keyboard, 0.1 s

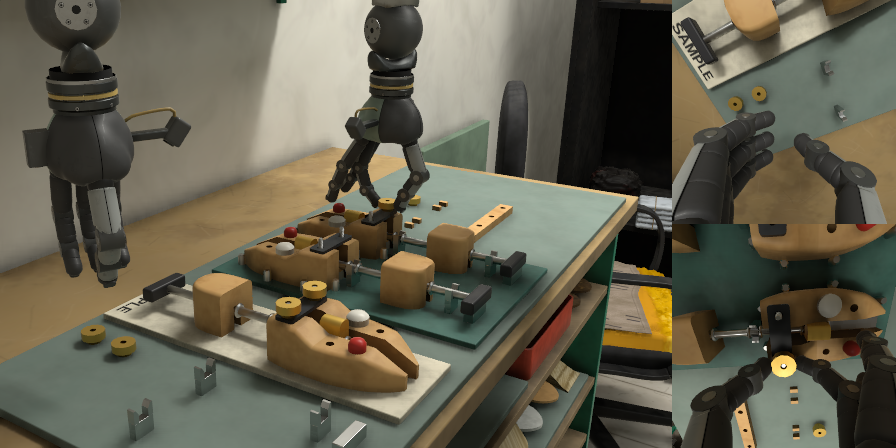R 75 333 1023, 0 100 0, -85 0 53, 21, tips 0 -21 145, 23 79 145, 0 18 147, -23 84 143. L -221 281 664, 0 100 0, 49 0 -87, 20, tips 0 19 145, 23 -18 147, 0 -18 147, -23 -18 147. Base. Camera 1320, 0 34 94, 100 -1 0

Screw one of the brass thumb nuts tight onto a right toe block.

R> a1 r1 q11 L> x1
